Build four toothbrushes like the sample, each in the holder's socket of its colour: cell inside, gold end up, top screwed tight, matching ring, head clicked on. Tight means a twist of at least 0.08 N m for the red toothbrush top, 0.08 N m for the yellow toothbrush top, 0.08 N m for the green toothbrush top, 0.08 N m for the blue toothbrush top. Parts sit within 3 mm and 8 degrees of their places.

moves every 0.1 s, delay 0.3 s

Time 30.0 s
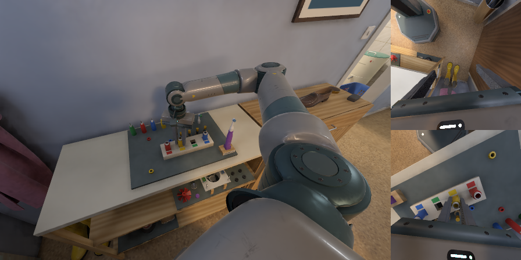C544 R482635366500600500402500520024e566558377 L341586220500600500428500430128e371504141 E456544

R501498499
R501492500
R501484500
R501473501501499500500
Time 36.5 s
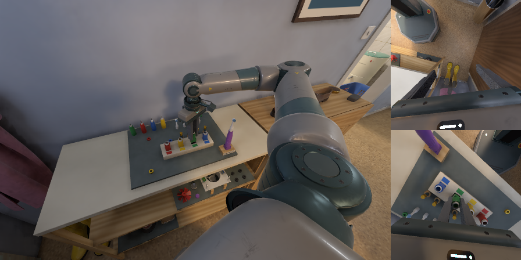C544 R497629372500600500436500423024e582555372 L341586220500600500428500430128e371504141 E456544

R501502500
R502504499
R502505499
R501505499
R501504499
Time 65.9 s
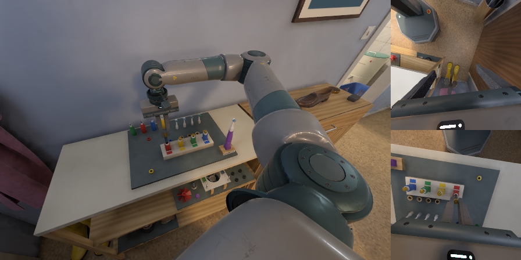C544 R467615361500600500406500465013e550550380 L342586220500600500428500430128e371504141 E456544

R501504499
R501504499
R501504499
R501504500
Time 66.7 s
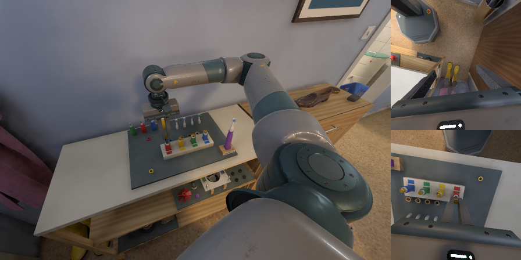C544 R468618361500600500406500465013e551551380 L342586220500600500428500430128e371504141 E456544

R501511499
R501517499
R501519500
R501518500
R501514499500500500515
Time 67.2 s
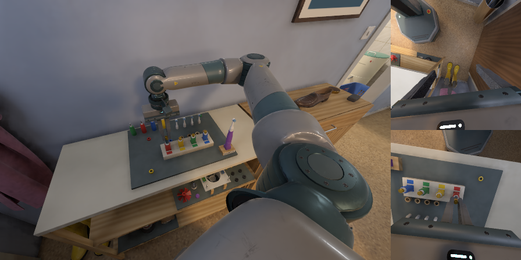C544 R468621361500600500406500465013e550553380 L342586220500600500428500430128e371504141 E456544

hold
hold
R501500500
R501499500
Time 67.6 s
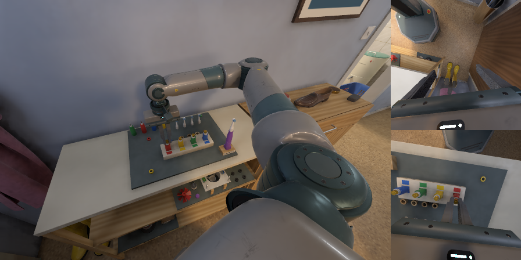C544 R468627361500600500406500465027e550556380 L342586220500600500428500430128e371504141 E456544

R501493500
R499486502
R490478509e491486502
R479475519500500500511
R467477530
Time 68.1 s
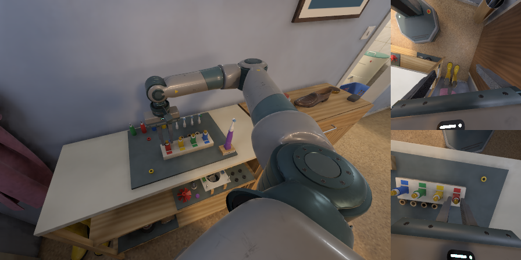C544 R468626361500600500406500465028e550555380 L342586220500600500428500430128e371504141 E456544

R458483538
R454491542
R452495544
R452499545
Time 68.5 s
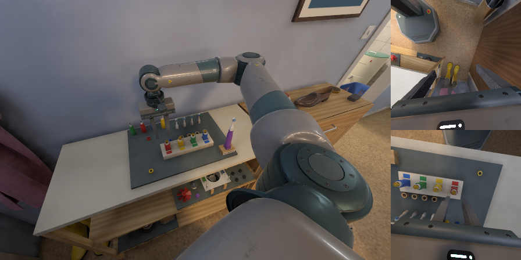C544 R460618368500600499406500465039e542550381 L341586220500600500428500430128e371503141 E456544

R452502544
R456505541
R461507536
R471508527
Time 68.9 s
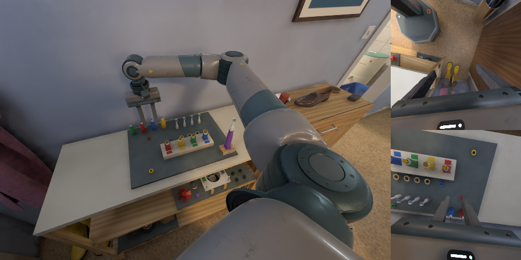C544 R443616383501600499406500465039e526550380 L342586219500600500428500430128e372503141 E456544

R482508518
R492507510
R497505504
hold
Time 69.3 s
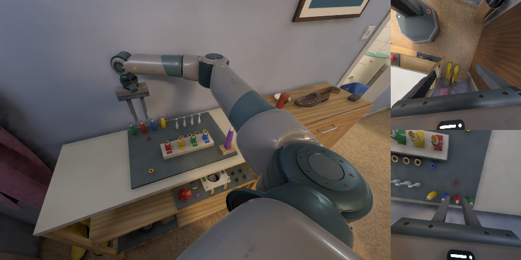C544 R430619394501600499406500465039e513552377 L342586219500600500428500430128e372503141 E456544

hold
hold
hold
R502507500
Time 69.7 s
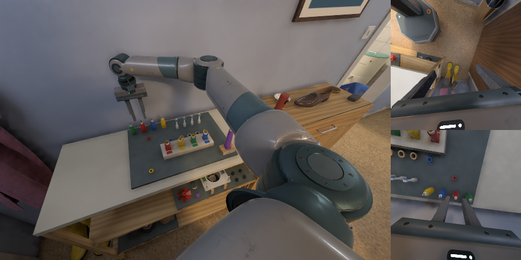C544 R428621396500600500406500465039e511552377 L342586219500600500428500430128e372503141 E456544

R503517501
R503533501
R502544500e496519498
R501548499e495521497
R501542499e495519497
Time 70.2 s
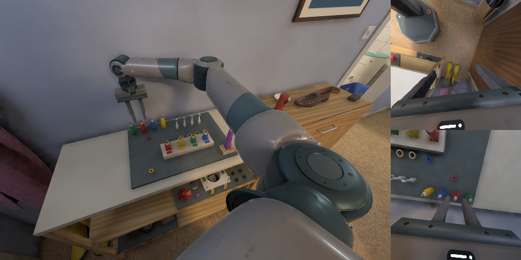C544 R429624396500600500406500465039e512555377 L342586219500600500428500430128e372503141 E456544

R501529500e496516497
R501516500e496510498
R501506500e499506498
R501502499501500501461
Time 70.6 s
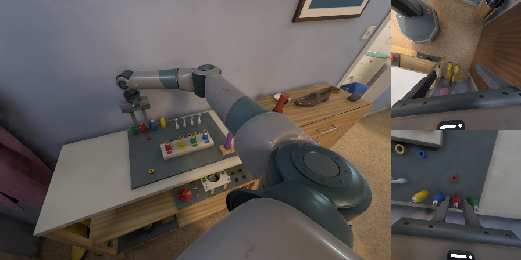C544 R429640396501600500406500465039e511562376 L342586219500600500428500430128e372504141 E456544

hold
R502500500500500500500
hold
R502498500
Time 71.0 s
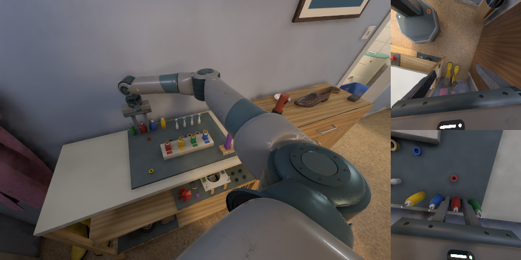C544 R429643396500600500406500465025e511563376 L342586219500600500428500430128e372504141 E456544

R501492500
R502484499
R508471494500496500500
R516462486500490500500
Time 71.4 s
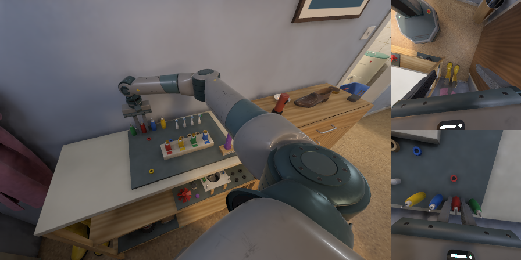C544 R429643396500600500406500465025e511563376 L342587219500600500428500430128e372504141 E456544

R528458475500479500500
R538462465499469500500
R546468459499458500500
R550474456499452499500
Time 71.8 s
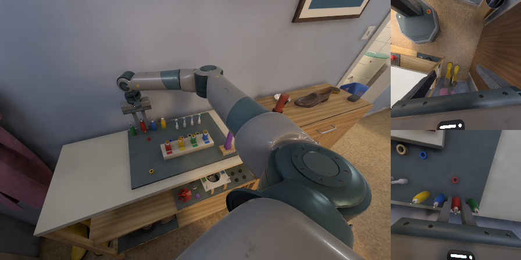C544 R432634393500600501409500458025e517558378 L342587219500600500428500430128e372504141 E456544

R552478454499448499500
R553482453499449499500
R551485454499455499500e541492501
R547489458499463499500e536494499
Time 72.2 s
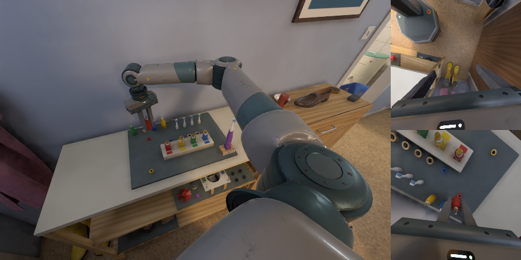C544 R446623380499600501439500421025e534553381 L342586219500600500428500430128e372504141 E456544

R536495467499475499500e526497499
R525501477499485499500e516501499
R513504488e507503500
R506505495e502502500
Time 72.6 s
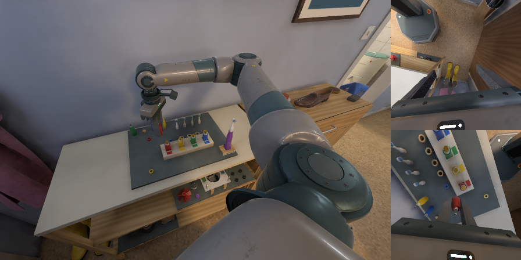C544 R463619365499600501486501401025e548551381 L342587220500600500428500430128e371504141 E456544

R502504498
R501503499
hold
R501501499
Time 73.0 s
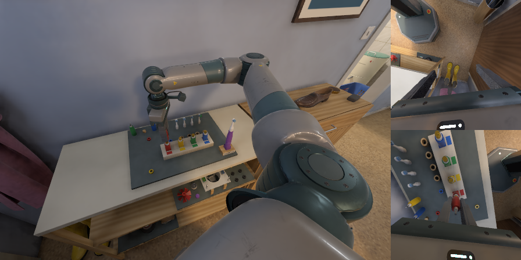C544 R467620361500600500494500400025e550551380 L342587220500600500428500430128e371504141 E456544

hold
hold
hold
R502503500
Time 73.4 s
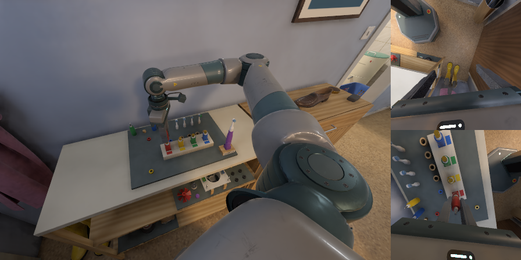C544 R467621361500600500494500400025e550552380 L342587220500600500428500430128e371504141 E456544

R502506500
R502509500
R501509500
R501508500
R501507500
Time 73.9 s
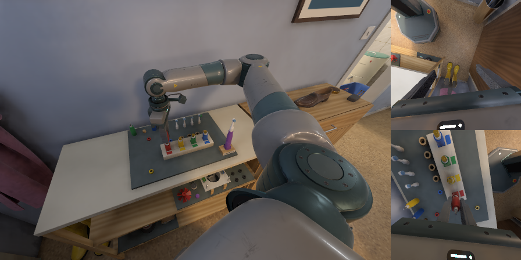C544 R467622361500600500494500400025e550553380 L342587220500600500428500430128e371504141 E456544

R501505500
R501504500
R501503500
R501503499
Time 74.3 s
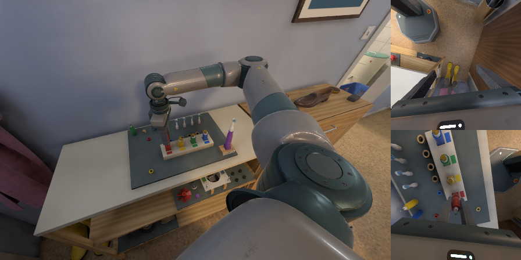C544 R467625361500600500494500400025e550554380 L342587220500600500428500430128e371504141 E456544

hold
hold
R501501500500514500500
R501500500500530500500
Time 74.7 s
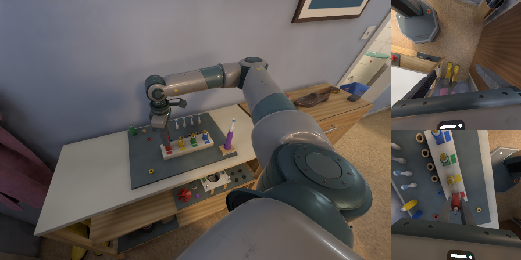C544 R467626361500600500494500400025e550555380 L342587220500600500428500430128e371504141 E456544

R501500499500549500500
R501500499500560500500e498502500
R501500499500567500500
R501500499500569501500
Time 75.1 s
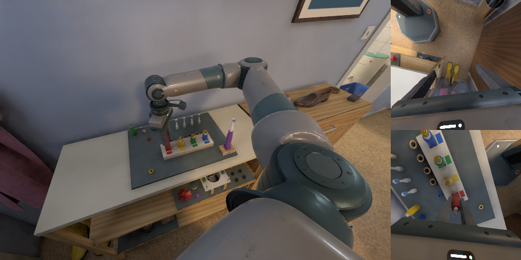C544 R467626361500600500467500406025e550555380 L342587220500600500428500430128e371504141 E456544

R501500499500570501500e499501500
R501500499500570501500
R501500500499570500500
R501500500499570500500
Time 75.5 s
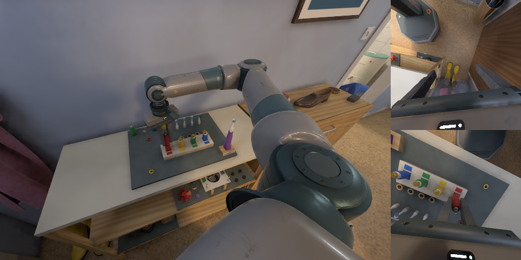C544 R467627361500600501409500459025e550556380 L342587220500600500428500430128e371504141 E456544

R501500499499570500500e498502500
R501500499500570500500
R501500499500570500500
R501500499500570501500e500501500
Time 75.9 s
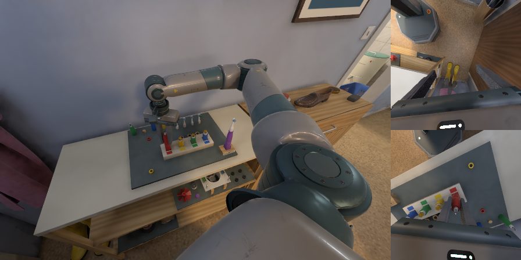C544 R467626361500600500408500540025e550556380 L342586220500600500428500430128e371504141 E456544

R501500499500570501500
R501500499500570501500
R501500499500570500500
R501500500499570500500e498502500
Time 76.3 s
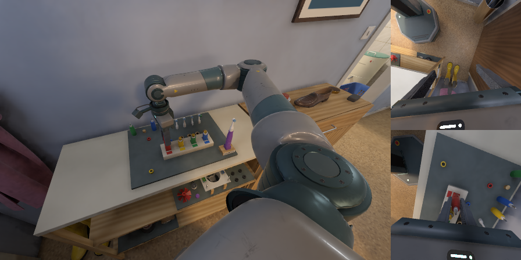C544 R467626361500600500468500595025e550556380 L342586220500600500428500430128e371504141 E456544

R501500500499570500500
R501500500500570501500
R501500499500570500500
R501500499500570500500e498503500
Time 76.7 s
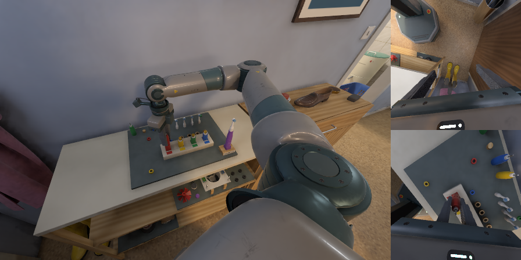C544 R467626361500600500548500588025e550557380 L342586220500600500428500430128e371504141 E456544

R501500500500570500500
R501500500500570500500
R501500500500570500500e498502500
R501500500500569500500
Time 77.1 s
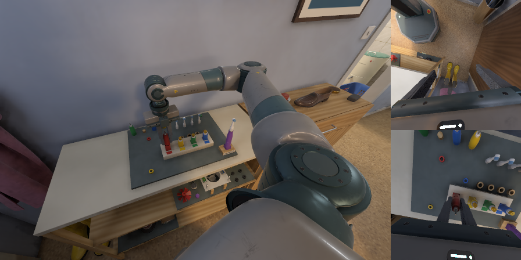C544 R467626361500600500597500523025e550558380 L342586220500600500428500430128e371504141 E456544

R501500500500562500500
R501500500500551500510
R501500500500532500509
hold
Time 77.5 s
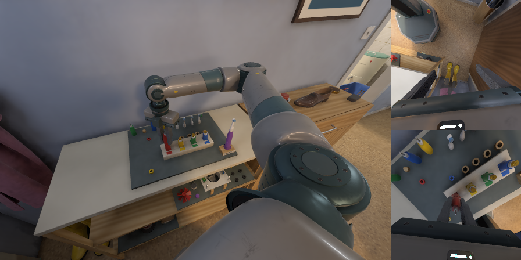C544 R467627361500600500584500446025e550559380 L342587220500600500428500430128e371504141 E456544

hold
R501499499500499500500
R501499499500486500500e500496501
R501499499500470500500
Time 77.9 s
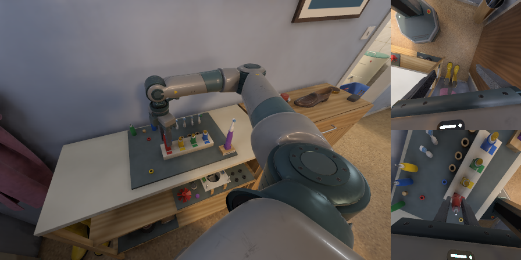C544 R467627361500600500566500425034e550560380 L342587220500600500428500430128e371504141 E456544

R501499500500452501500
R501499500500440501500
R501499500500434500500
R501499499501431500500e497497500
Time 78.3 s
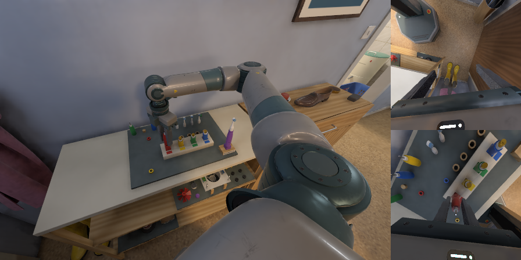C544 R467626361500600500584500446034e550558380 L342586220500600500428500430128e372503141 E456544

R501499499500430500500
R501499499500430500500
R502500500500430500500
R501500500500430500500e498498500
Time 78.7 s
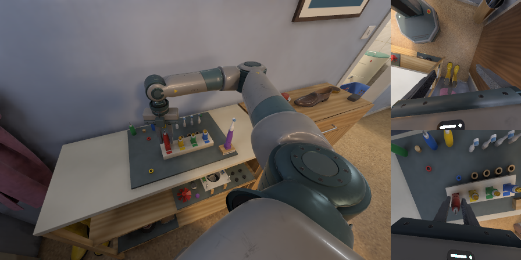C544 R467627361500600500597500523034e550558380 L341586220500600500428500430128e371504141 E456544

R501499500500430500500
R501499500500430500500
R501499500500430500500
R501499500500430500500e501496501
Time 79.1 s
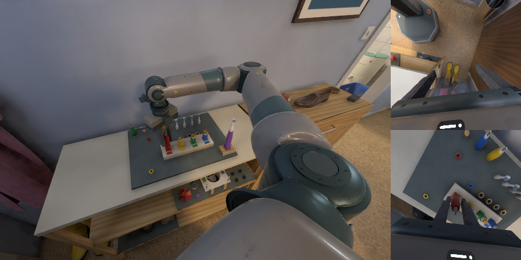C544 R467628361500600500548500588034e550559380 L341587220500600500428500430128e371504141 E456544

R501499499500430500500
R501499499500430500500
R501499499500430500500
R501499500500430500500
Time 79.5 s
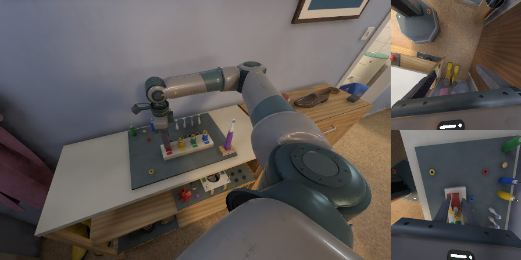C544 R467627361500600500468500595034e550557380 L342587219500600500428500430128e371504141 E456544

R501500500500430500500e498498500
R501500499500430500500
R501499499500430500500
R501499499500430500500
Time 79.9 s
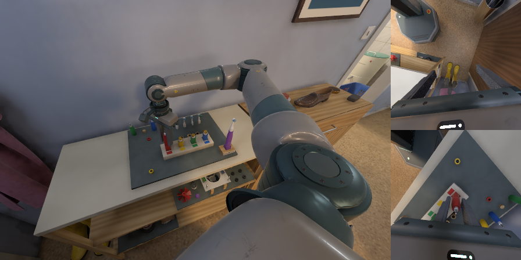C544 R467627361500600500408500540034e550557380 L342586220500600500428500430128e371504141 E456544

R501499500500430500500e497497500
R501499500500430500500
R501499500500430500500
R501500499500432499500
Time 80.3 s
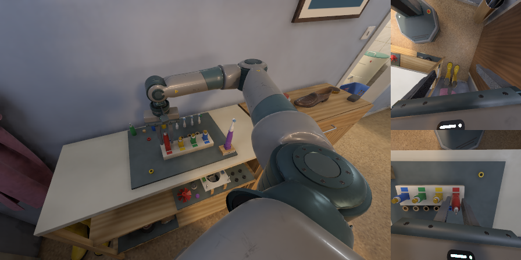C544 R467627361500600500409500459034e550556380 L342587220500600500428500430128e371504141 E456544

R501500500501439500500e496497500
R501500500501449500500
R501499500500468500500
R501499499500484500500
